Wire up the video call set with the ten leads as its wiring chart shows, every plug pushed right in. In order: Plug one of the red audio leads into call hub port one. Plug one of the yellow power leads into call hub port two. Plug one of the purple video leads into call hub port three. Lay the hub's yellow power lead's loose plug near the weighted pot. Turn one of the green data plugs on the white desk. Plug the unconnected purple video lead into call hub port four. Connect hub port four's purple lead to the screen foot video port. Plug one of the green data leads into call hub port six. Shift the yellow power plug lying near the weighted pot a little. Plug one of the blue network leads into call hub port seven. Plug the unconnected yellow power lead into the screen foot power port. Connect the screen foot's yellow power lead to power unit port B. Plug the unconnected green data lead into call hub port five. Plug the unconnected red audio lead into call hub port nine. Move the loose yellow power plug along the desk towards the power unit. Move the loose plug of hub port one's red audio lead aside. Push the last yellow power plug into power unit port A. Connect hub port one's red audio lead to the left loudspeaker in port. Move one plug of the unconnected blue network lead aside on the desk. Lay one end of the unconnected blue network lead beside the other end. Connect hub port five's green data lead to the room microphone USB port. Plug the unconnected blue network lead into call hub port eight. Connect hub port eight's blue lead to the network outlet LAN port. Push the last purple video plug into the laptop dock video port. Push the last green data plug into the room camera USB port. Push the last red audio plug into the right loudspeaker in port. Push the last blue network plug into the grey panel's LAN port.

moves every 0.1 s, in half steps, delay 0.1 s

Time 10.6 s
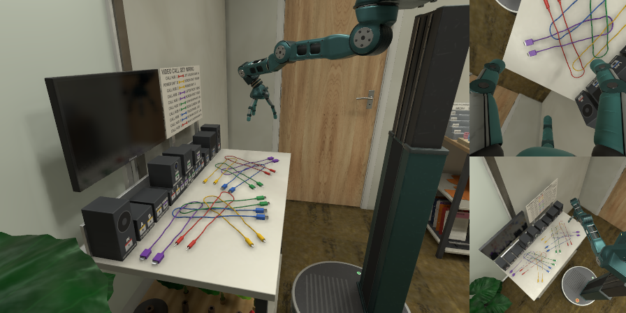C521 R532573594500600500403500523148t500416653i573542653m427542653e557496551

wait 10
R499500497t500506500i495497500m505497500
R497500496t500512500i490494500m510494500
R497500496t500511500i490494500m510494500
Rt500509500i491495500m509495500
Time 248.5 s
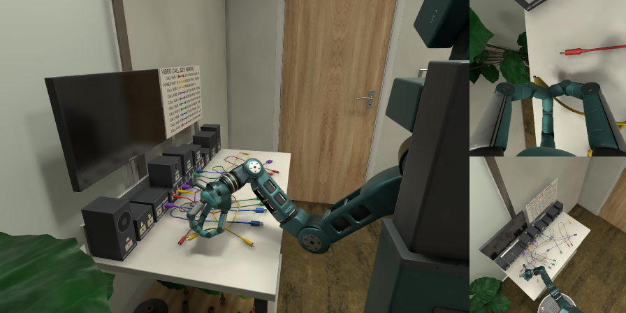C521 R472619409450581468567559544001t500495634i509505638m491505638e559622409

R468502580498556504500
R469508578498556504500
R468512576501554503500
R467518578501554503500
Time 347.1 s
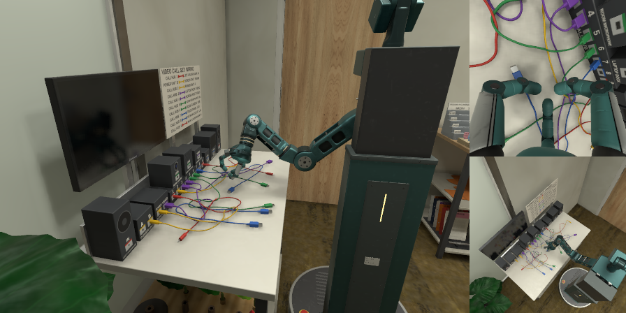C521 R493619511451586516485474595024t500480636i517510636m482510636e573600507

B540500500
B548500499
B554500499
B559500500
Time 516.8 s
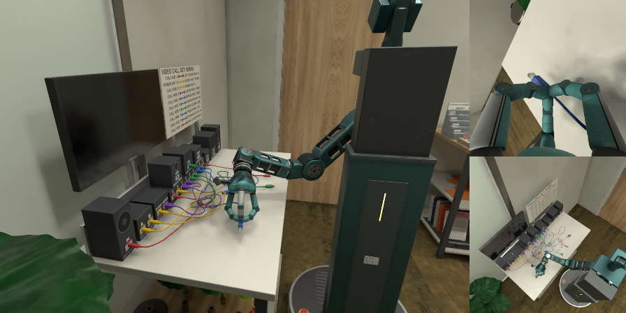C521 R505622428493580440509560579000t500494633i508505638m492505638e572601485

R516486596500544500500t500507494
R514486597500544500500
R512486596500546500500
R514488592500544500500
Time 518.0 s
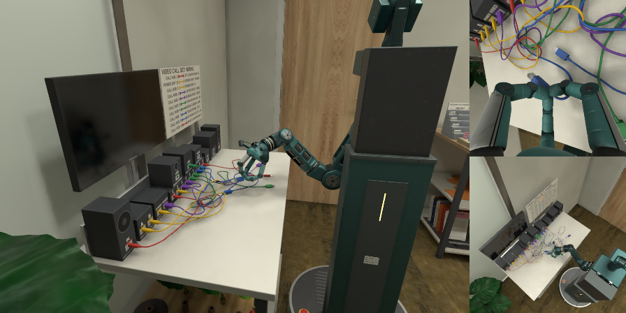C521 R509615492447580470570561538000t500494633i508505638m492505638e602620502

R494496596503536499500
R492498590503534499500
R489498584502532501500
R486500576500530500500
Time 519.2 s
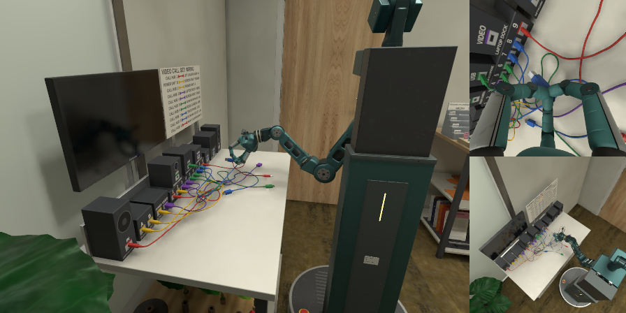C521 R498616542441580509579560487000t500494633i508505638m492505638e597616511

R483508550500512500500
R484508545
R484508544
R485508542502500501500
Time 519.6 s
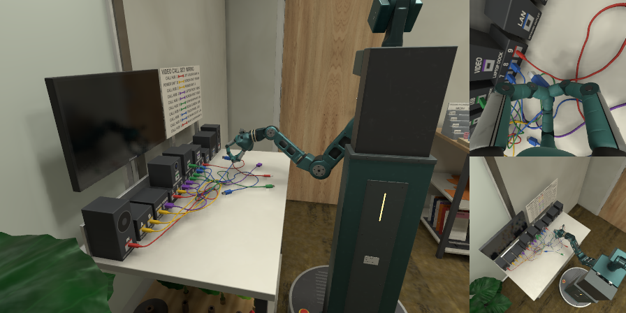C521 R494618553442580513578560481000t500494633i508505639m492505638e594614514

R485510542
R485510542
R485510542
R486512545501500503500
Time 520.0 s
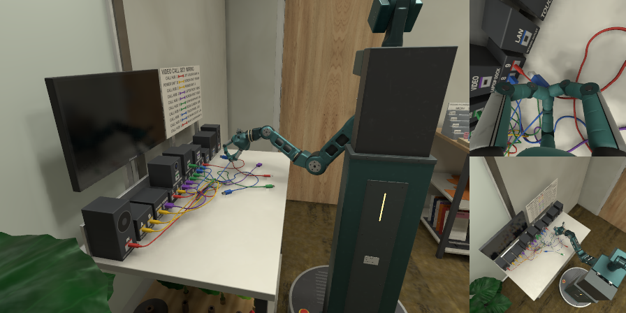C521 R491620562441580513578560481000t500494633i508505639m492505638e591611519

R484516544503500504500
R479520541504500506500
R473524536503500508500
R462522530503500508500
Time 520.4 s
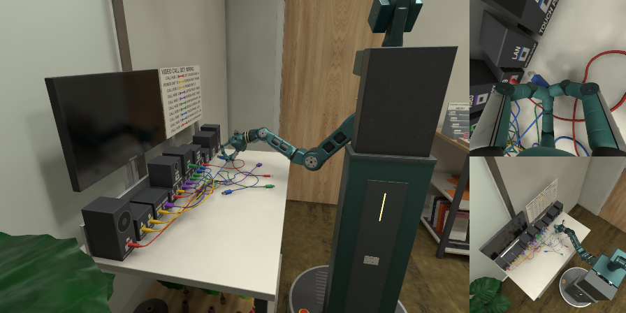C521 R486624570439578514576563482000t500494633i508505639m492505638e588608523

R457518523
R466512514
R478506509
hold
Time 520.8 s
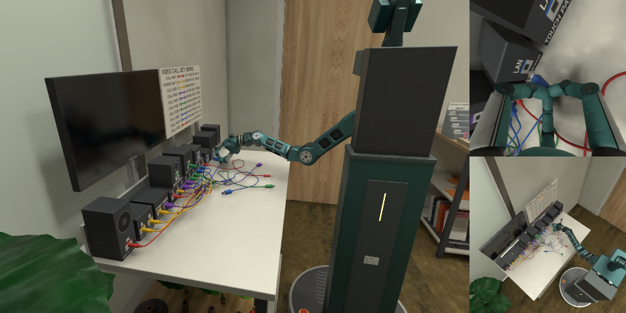C521 R478628574437576515574565482000t500494633i508505639m492505638e583603526

R498500504
hold
hold
R492498507504492493500
R484498510505488487500
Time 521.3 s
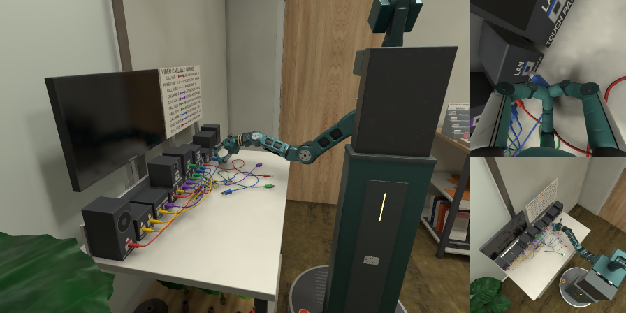C521 R477628574437576515574565482000t500494633i508505639m492505638e582601527

R486496511503490490500
R493500505502496496500
R495502504
R496504500
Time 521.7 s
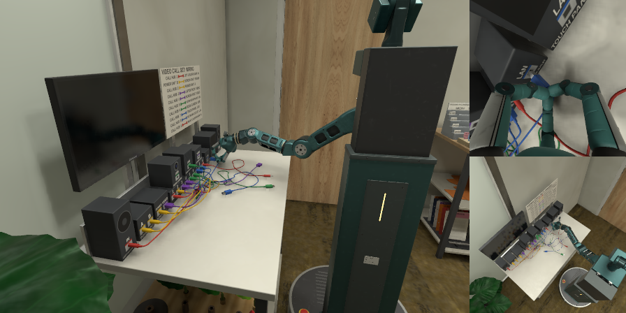C521 R475628575441580513579560488000t500494633i508505639m492505638e578596530

R496504500
R496504500
R492500503
R491496504
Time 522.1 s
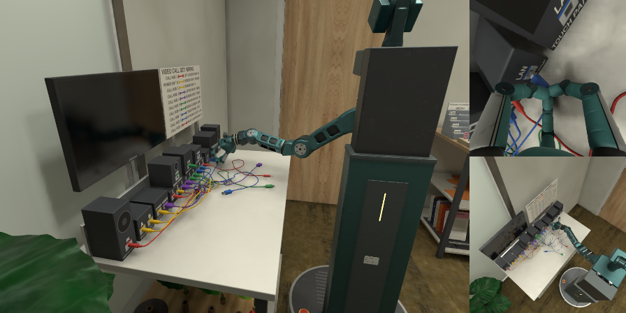C521 R474629575441580513579560488000t500494633i508505639m492505638e577595530

hold
Rt500507495
hold
hold
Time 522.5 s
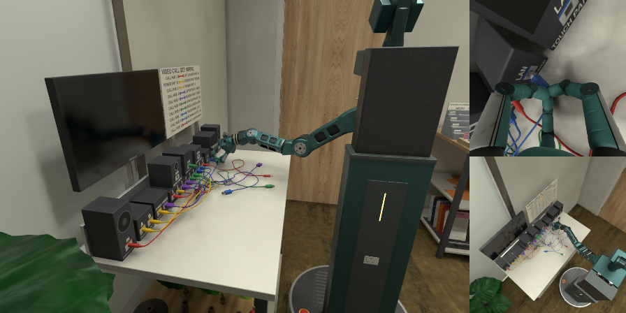C521 R474629575442580513579560488000t500494633i508505639m492505638e576594530

hold
R504496502
R514496498
R514502498
R507500499
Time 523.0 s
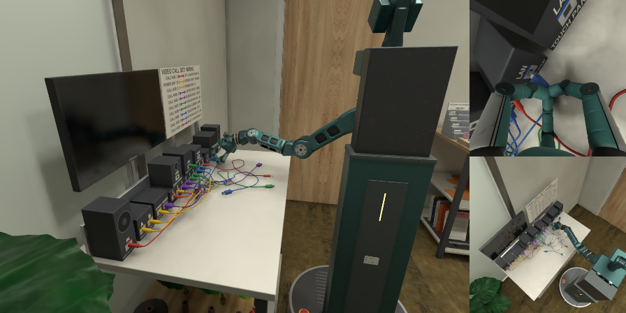C521 R475629575441580513579560488000t500494633i508505639m492505638e578596529

hold
hold
R499498502503498499500
R496496503505498498500
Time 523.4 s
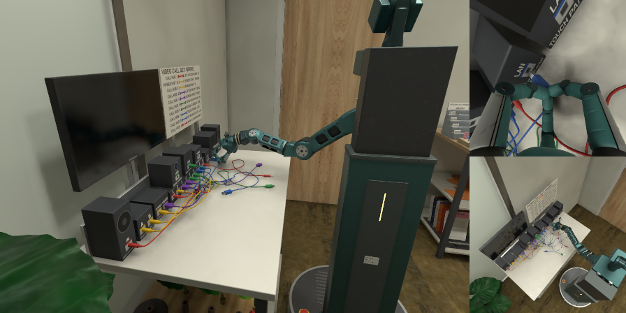C521 R476629575441580513579560488000t500494633i508505639m492505638e579597529

R494496504
R494498504503500499500
R495502502
R496504500
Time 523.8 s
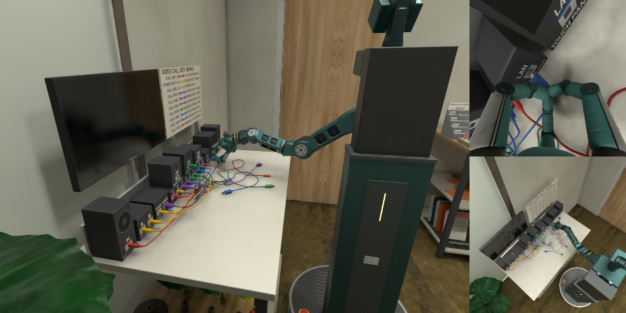C521 R475628575442580515580559490000t500494633i508505639m492505638e577596529

R496504500
R496504500
R495500502
R494496504
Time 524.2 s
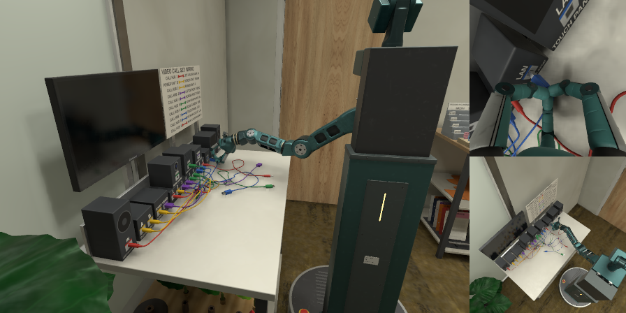C521 R474629575442580515580559490000t500494633i508505639m492505638e577595529

hold
R492498503
hold
hold
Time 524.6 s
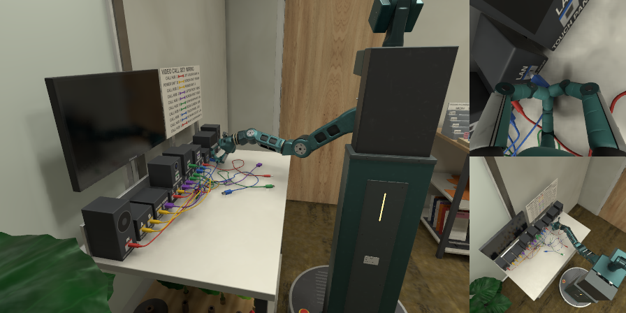C521 R474629575442580515580559490000t500494633i508505639m492505638e576595530

R506496501
R516496499
R514502498
R507500499
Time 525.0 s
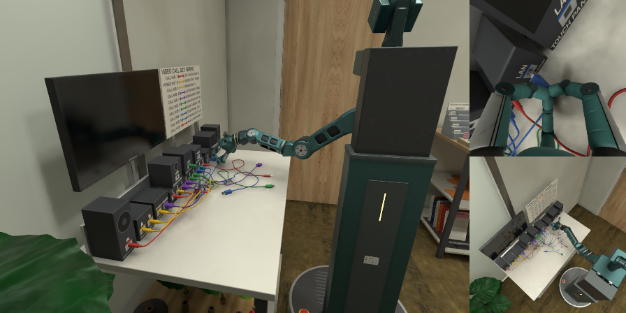C521 R475628575442580515580560490000t500494633i508505639m492505638e578597529

hold
hold
hold
R498502499497498501500
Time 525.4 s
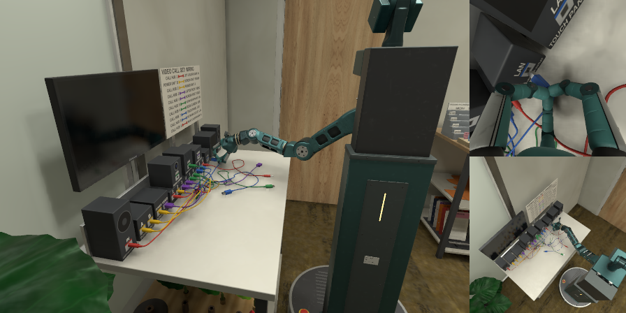C521 R476628575442580515580560490000t500494633i508505639m492505638e579598529

R494502499492500503500
R493502501
R494502499
R495504497
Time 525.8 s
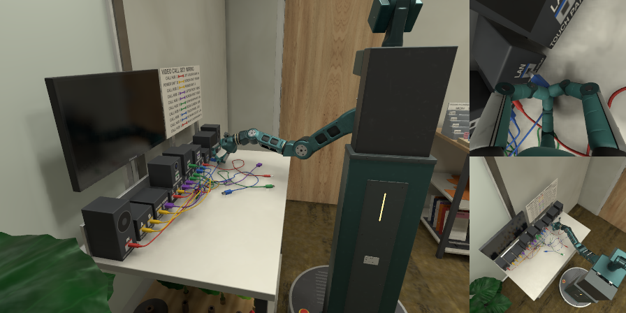C521 R475629575441580512579560487000t500494633i508505639m492505638e578596530

R495504497
R495504497
R494504499
R493500501
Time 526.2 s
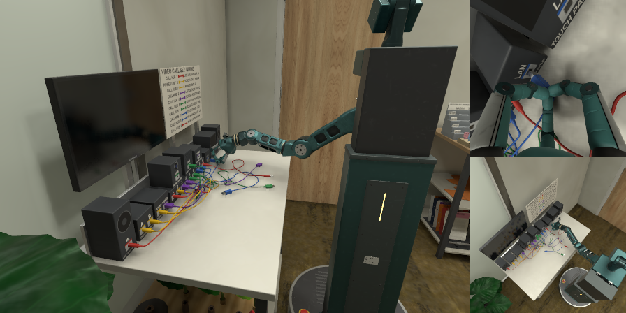C521 R474630575441580512579560487000t500494633i508505639m492505638e577596529

R492498503
R489498503
hold
hold
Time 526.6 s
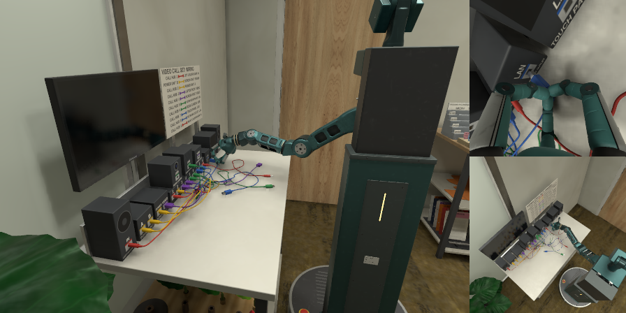C521 R474630575442580512579560487000t500494633i508505639m492505638e577595530

R490498502
hold
hold
hold
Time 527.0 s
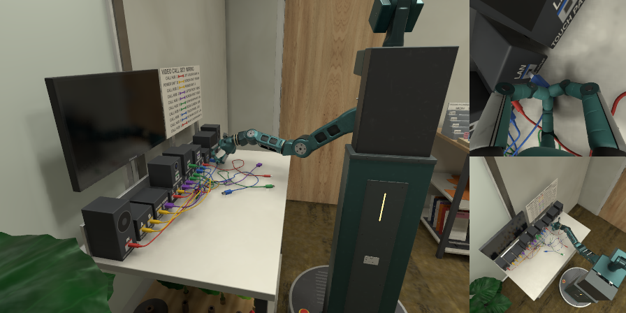C521 R474630575442580512579560487000t500494633i508505639m492505638e577595530

R503498499
R514498498
R515504497
hold
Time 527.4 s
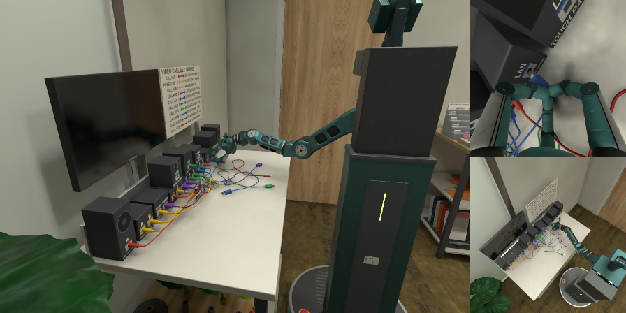C521 R475630574441580512579560488000t500494633i508505639m492505638e578597529

hold
hold
hold
hold
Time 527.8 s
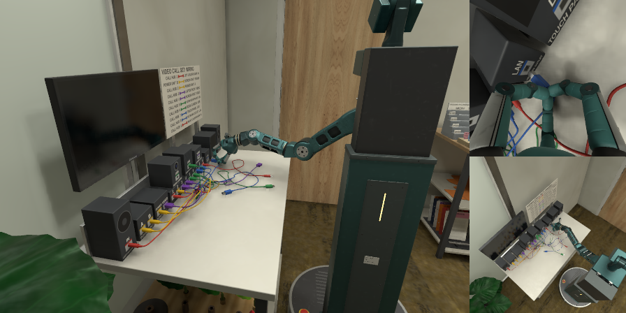C521 R476630574441580512579560488000t500494633i508505639m492505638e579598529

R498494504503500499500
R495490506504500500500
R493494505
R493498505
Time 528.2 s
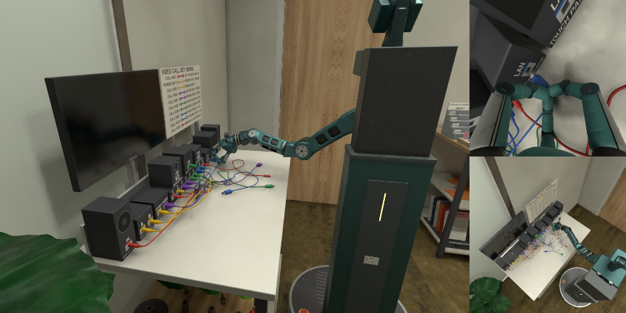C521 R475629575441580514579560489000t500494633i508505639m492505638e578597529

hold
R498500504
hold
hold
